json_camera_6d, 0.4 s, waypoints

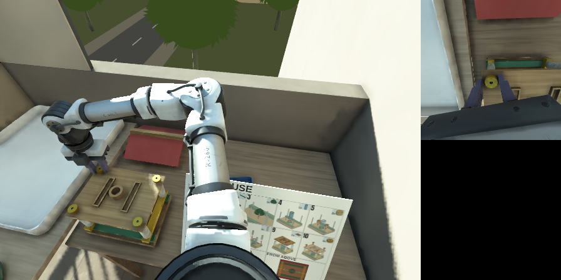R -371 95 650, -1 68 73, 100 -1 2, 33. Base. Camera 711, 0 -68 -73
{"arm": {"position": [-0.371, 0.095, 0.650], "rotation": [-0.017, -0.732, 0.681, 1.000, -0.009, 0.015], "gripper": 0.033}, "base": [0.000, 0.000, 0.000]}

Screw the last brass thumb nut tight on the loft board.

{"arm": {"position": [-0.371, 0.094, 0.650], "rotation": [-0.835, -0.405, 0.374, 0.551, -0.608, 0.572], "gripper": 0.033}, "base": [0.000, 0.000, 0.000]}
